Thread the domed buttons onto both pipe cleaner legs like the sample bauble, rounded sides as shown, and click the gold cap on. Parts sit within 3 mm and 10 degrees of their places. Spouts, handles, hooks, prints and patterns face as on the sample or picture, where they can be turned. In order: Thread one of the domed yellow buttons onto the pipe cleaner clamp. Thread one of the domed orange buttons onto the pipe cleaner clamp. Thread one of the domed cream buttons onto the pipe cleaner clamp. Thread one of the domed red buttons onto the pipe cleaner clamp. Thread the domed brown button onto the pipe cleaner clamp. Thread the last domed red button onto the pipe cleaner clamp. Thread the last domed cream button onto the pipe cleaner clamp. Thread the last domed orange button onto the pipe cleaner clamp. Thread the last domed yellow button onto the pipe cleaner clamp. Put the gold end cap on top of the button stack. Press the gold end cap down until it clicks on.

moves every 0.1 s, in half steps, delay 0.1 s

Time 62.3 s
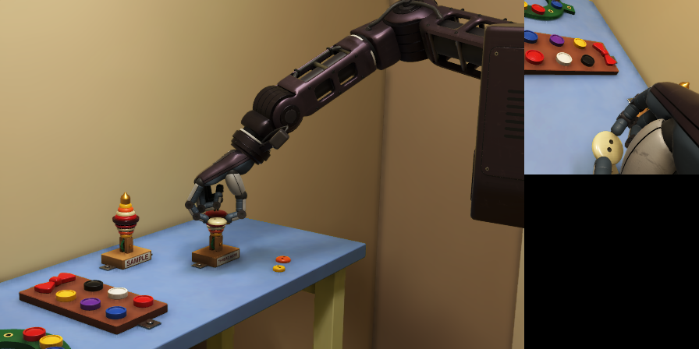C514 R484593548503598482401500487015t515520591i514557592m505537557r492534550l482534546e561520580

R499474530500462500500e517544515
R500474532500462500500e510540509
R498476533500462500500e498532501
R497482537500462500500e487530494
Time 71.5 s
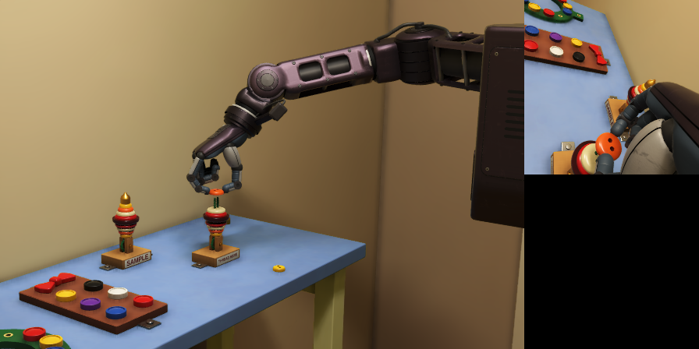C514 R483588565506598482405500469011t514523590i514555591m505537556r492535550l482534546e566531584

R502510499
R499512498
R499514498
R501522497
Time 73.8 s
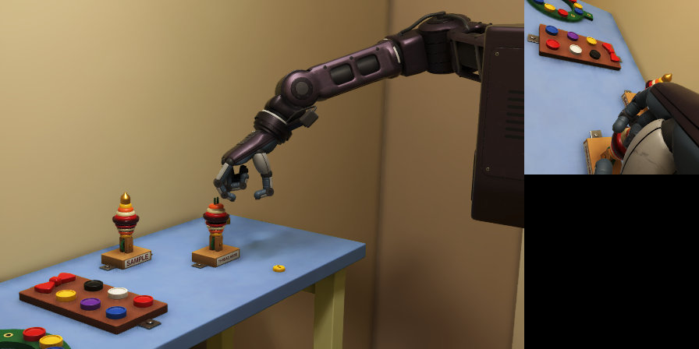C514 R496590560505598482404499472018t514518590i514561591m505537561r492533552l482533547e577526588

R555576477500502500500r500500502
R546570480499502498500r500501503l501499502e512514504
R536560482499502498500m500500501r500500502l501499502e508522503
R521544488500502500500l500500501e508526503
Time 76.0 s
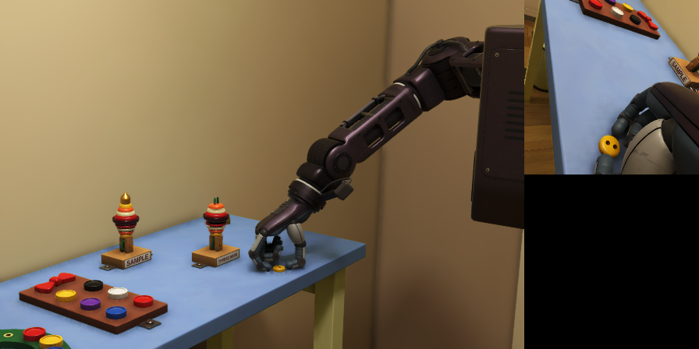C514 R508615553504598482403500475013t514522590i514557591m505537563r492534556l482533550e581536589

Ri500495500
Rt500502500i501495500
Rt500498500i500499500
Rt500500499i500498499m500500499r500500499l500500499
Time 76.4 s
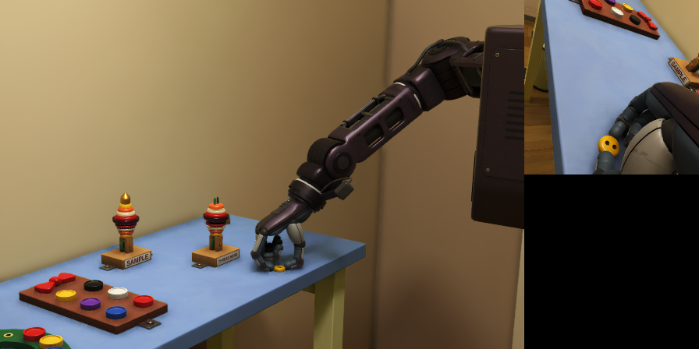C514 R508615554504598482403499475008t515525591i515553592m505537563r492534556l482533550e581536589

R501502497t500502498i500497498m500500497r500500497l500500498
R501496497502506499500t500503499l501500498
R501486497502514499500t501504499i501496499m500500497r500500497l501500498
R497470499500524500500t500504499m500500497l501500498
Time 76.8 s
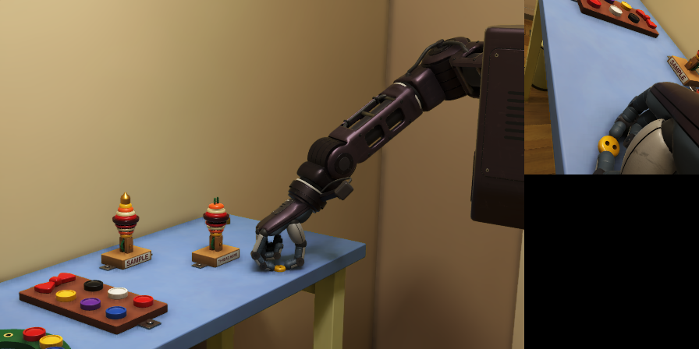C514 R508615553504598482402500478008t515525590i515553591m506537560r492534553l482533548e581536589

R493456503500534500500t500502499i500497499r500500498l500500498
R483444506500536500500m500500498r500501498
R474436510500538500500l500501499
R466434513500538500500t500503499
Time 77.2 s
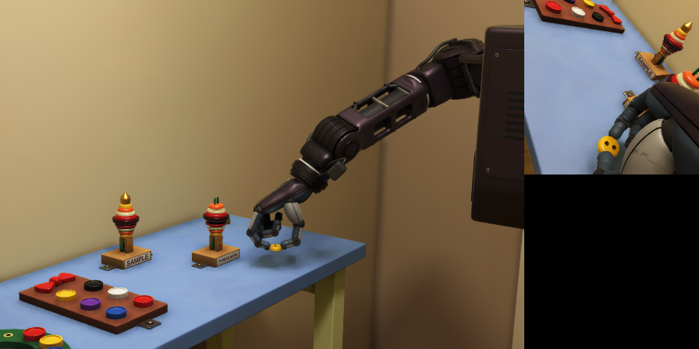C514 R506605555500598482400500501008t515525590i515552592m506537557r492534551l482533546e585537590

R463436514500536500500
R457442517500536500500
R451446519500538500500e467476491
R448454520500538500500e458474486
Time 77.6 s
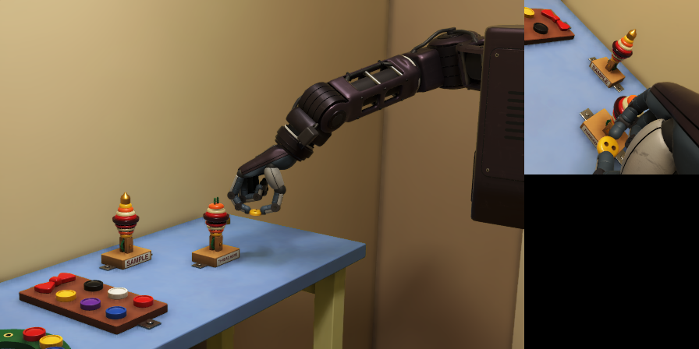C514 R497592559495598482404500529008t515525590i515552592m506537557r492535550l482534546e582533590

R447462523501536502500
R448478522503536501500
R455490517502536499500
R468504510500530500500
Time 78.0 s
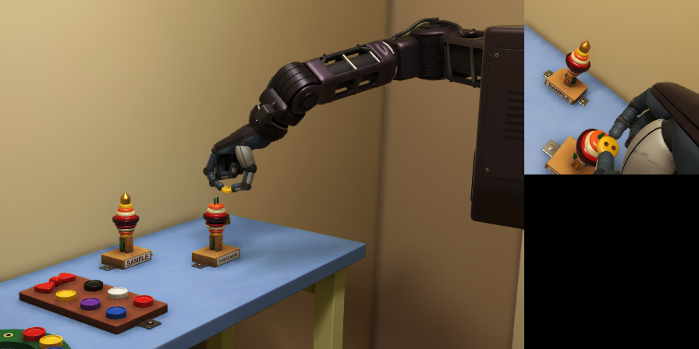C514 R485585564490598485417500556008t515525590i515552592m506537557r492535550l482534546e570529585

R481508507501522502500
R494506502501512502500
hold
hold
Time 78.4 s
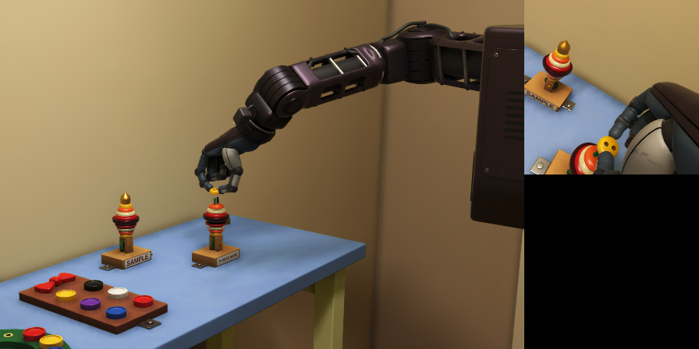C514 R482587566488598486424500565008t515525590i515552592m506537557r492535550l482534546e567530584

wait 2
R501504497
R502510499
R502512499
R500510500
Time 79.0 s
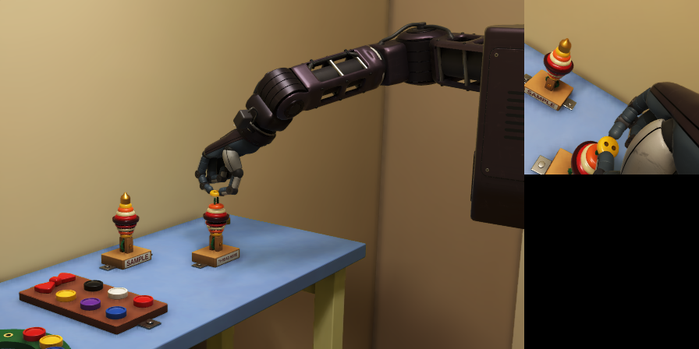C514 R483588566488598486424500564008t515525590i515552592m506537557r492535550l482534546e567531584

R499510498
R499514498
R499518498
R499520498
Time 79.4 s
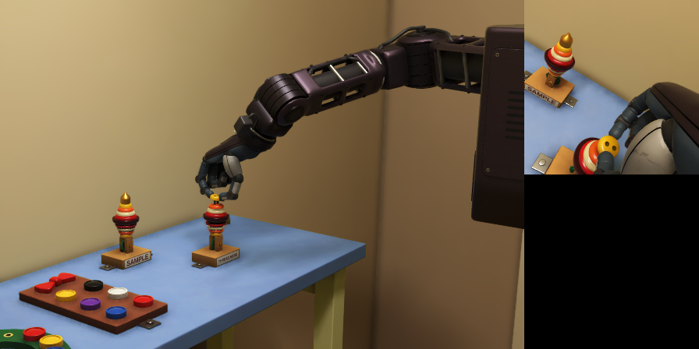C514 R483590565487598486424499564007t515524590i515551591m506537557r492535550l482534546e567532584

R499520498t500504498i500497499m500500499l500500499
R500516500m500501498r499501499
R500516500i501496499r499501498l500500498
R500514500m500500498
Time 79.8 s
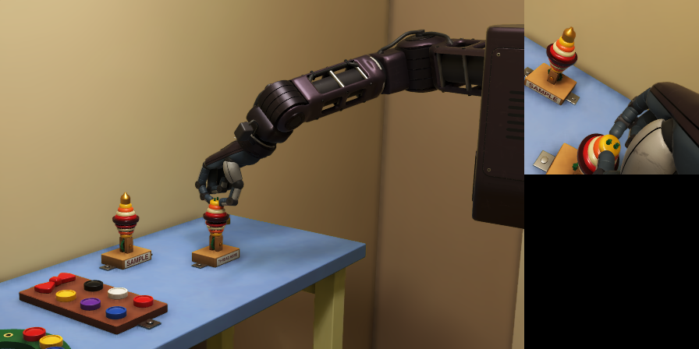C514 R483592565487598486423499564007t515525589i515552590m506537555r492535549l482534545e567534584

Rm500500498r500501498l500501499
Rl500501499
Rt500503500i500497500
Rt500501500i500499500m500500501r500499500l500499500
R500510500501500497500t500499500i500501500r500499501
R500502500t500496500i500503500e496490500
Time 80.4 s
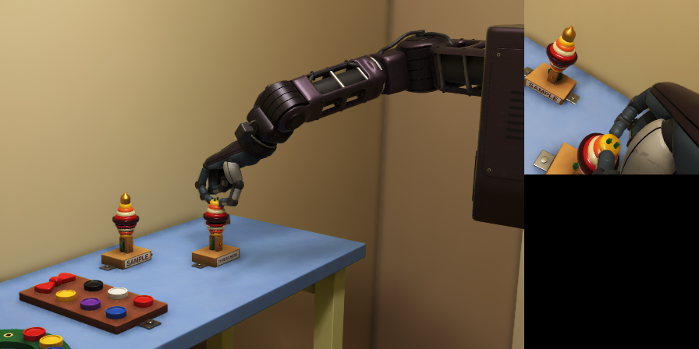C514 R483592565487598486423499564008t515525589i515553590m506537554r491536548l482535543e567534584

R501492502501502497500t499495502i499504501
R508482516503504497500t499496501
R521476537503504497500t499499500i499503500m500499502r500500502l501500501
R533488562503502497500i500502500m500499505r500499504l501499504
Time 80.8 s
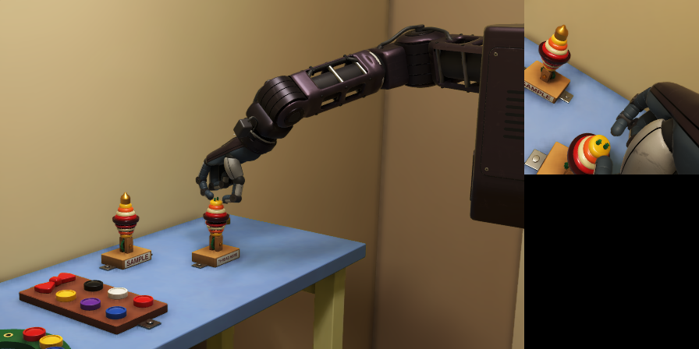C514 R484590568489599488425500566014t514520590i515556591m506537554r492535548l481534543e567532584

R537506580505502496500t500500501m500500505r500499503
R533522590505504496500i500501501m500500505e543502516
R521528595505504496500r500500502l500500501
R508532593506504498500m500500502l500500501
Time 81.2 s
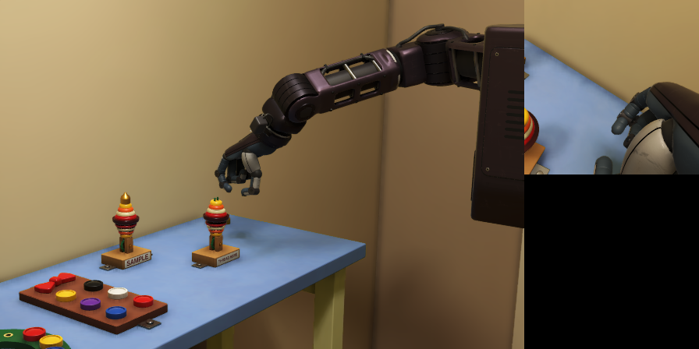C514 R491592586492599490426500567015t514520591i514558591m506537560r492534552l482533547e576531588

R497538593505504496500l500500501
R486540593503504497500m500500501r500500502l500500501
R480540587506504498500l500500501
R479538573506504498500l500500501
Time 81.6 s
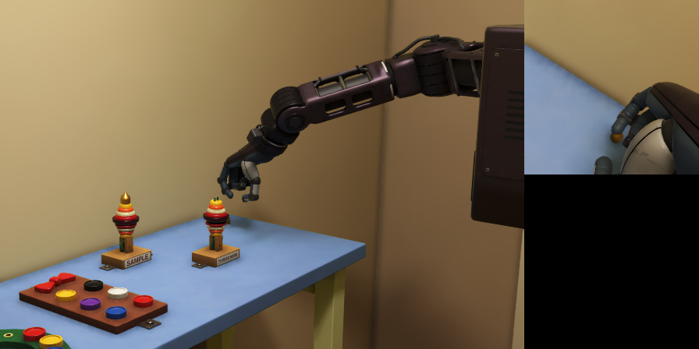C514 R490600606494600493428501569015t514520591i514559592m506537562r492534554l482533548e575536588

R480534559506504498500l500500501
R485524540504504499500
R492516523504502499500l501500501
R497508508
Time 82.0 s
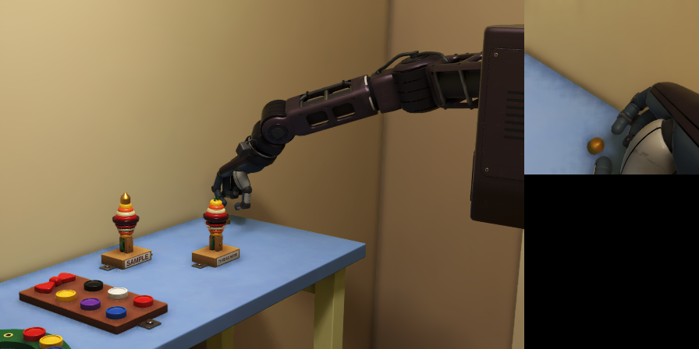C514 R487607618496600495430500571015t514520591i514559592m506537562r492534555l482533549e567542584

hold
hold
R496506500t500502500i500499500
R492512501t500505498i500495498m500500499l500500499
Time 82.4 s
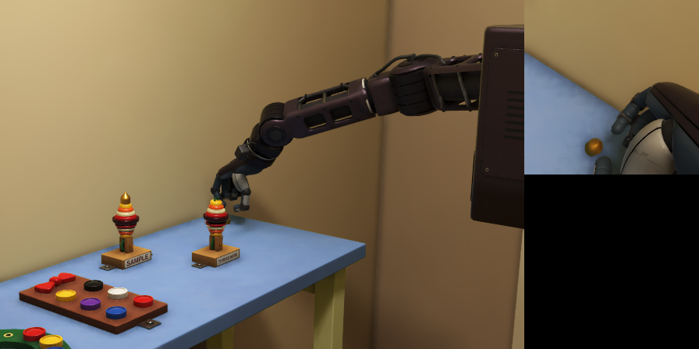C514 R487608619496600496430500571015t514520591i514559592m506537562r492534555l482533550e566543583

R491516499t500502500i500497500m499500500l500499500
R495516498t500505498i501495498m500500499r500500499l500500499
R499516498t500499501i500501501m500500501r500500501l500500501
R499512498r500500501
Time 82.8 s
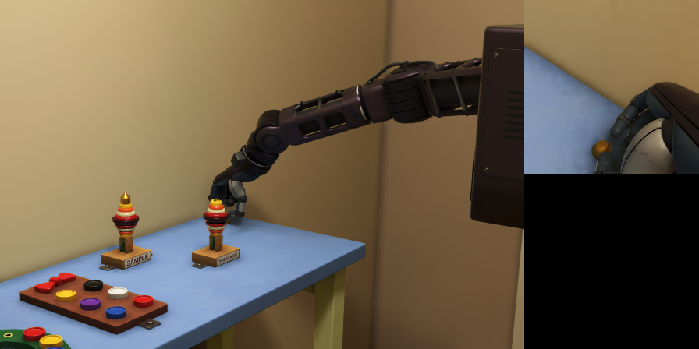C514 R485612619496600496430500571008t514525590i515554590m505536562r492534555l482533549e563546581

R499506498t500498501
R501504497
hold
hold
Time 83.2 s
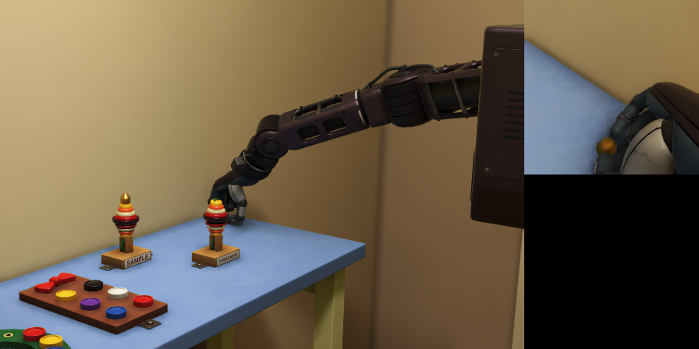C514 R485614619496600496430500571011t514523591i515556592m505536563r492534556l482533551e562547580

hold
Rt500505500i500495500
hold
Ri500495500
Ri500495500
Rt500497499i500499499
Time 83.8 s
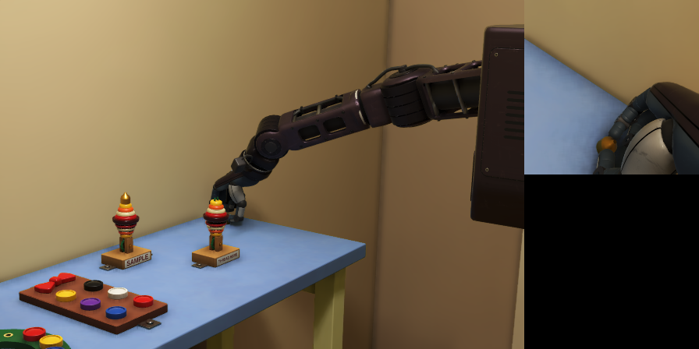C514 R485614619496600496430500571005t514527591i515552592m505536563r492534556l482533551e562547580

Rt501500498i501497498m500500498r500500499l500500499
Rt501503497i501496497m500500497r500500497l501500498
hold
R500492496t500504499i500496498m500500497r500500498l501500498
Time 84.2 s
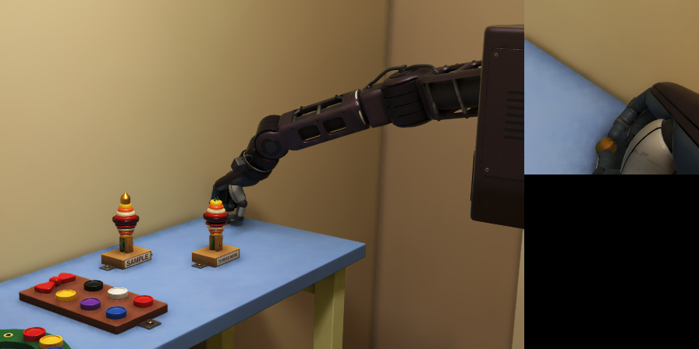C514 R485614619496600496430500571005t515526589i515550591m505537560r492534554l482533549e562547580

R500484494r500500498l500500498
R500472483i501495499m500500497r500500498l500500498e508474510
R500462468t500505499r500500498l500500498e512460515
R499450447i501495498m500500497r500500498l500500498e517454517
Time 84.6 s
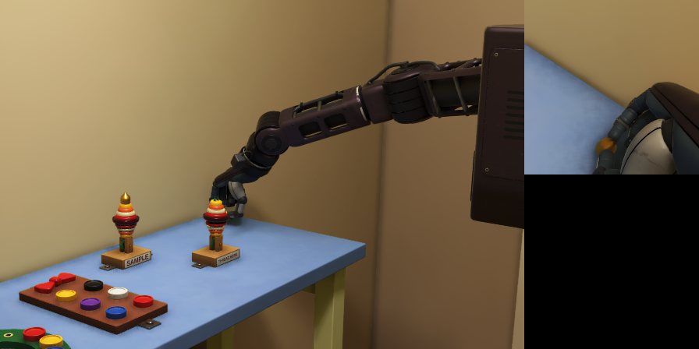C514 R485611618496600496430500571005t515526590i515549591m505537558r492534552l482533547e563545581

R498442428e519458516
R498440417t501506498i501494497m500500498r500500498l500501498e518460512
R498440411e510460509
R499444408499500498500m500501498r500501498e503462501
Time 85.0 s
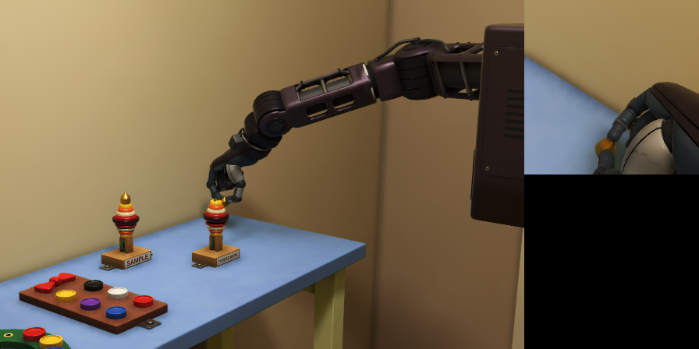C514 R484600605495600497430499571004t514526591i515549592m505537555r492534550l482533545e567535584

R496446407e494462496
R496454407
R497456403
R497466409
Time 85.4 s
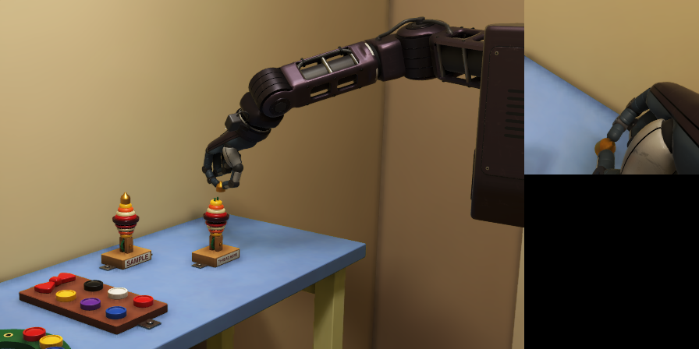C514 R483589585496600497430499571005t515526591i515549592m505538553r492535548l482534544e567528584

R498480417
R499494436
R499504460
R500506477
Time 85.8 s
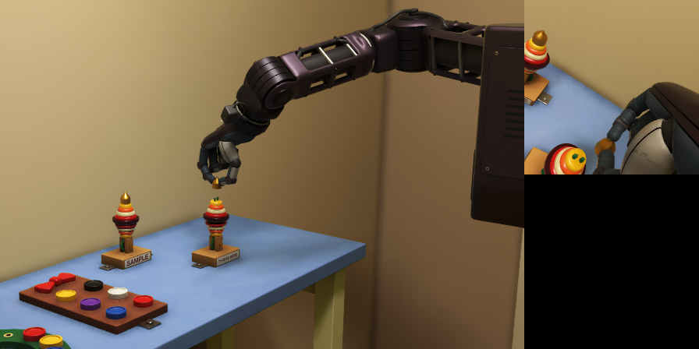C514 R483584569496600497430500571005t515526591i515549592m505538553r492535548l482534544e562525581

R500504489
hold
hold
hold
R501504497e500498500
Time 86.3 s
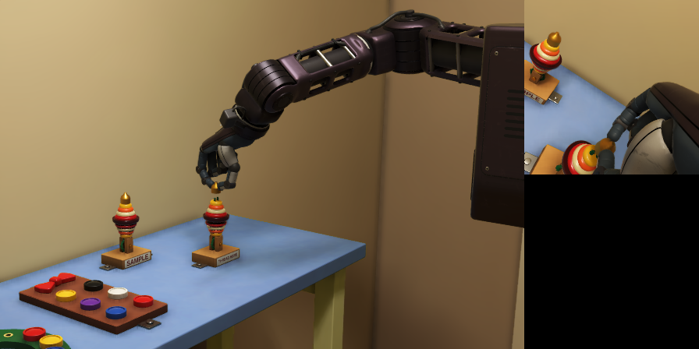C514 R483585566496600496430500571005t515526591i515549592m505538553r492535548l482534544e561526580

R501510497e500498500
R501512497
R501510497
R501508497
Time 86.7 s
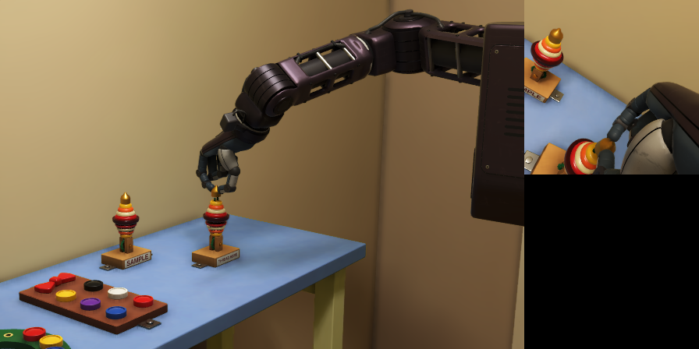C514 R483587566496600496430500571005t515526591i515549592m505538553r492535548l482534544e561526580

R501508497
R501510497
R499510498
hold
